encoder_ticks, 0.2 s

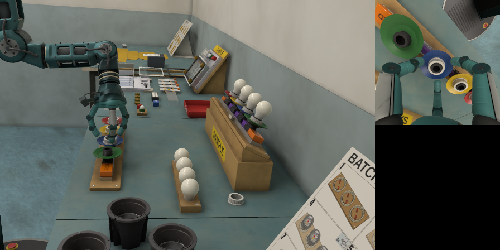R joints -11 -3 97 -39 -86 -103, 383 -13 882, -1 -1 -100, -39 92 0, 65, tips 0 -40 152, 35 20 152, -36 21 153. Torso joints 835. Base. Camera 643 -1067 1318, -2 94 -34, 100 5 7
1925,2019,3153,1602,1065,881,65,0,-40,152,35,20,152,-36,21,153,835,0,0,2048

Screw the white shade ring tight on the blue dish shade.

1947,1974,3197,1660,1218,681,64,0,-40,152,35,20,152,-35,21,153,835,0,0,2048
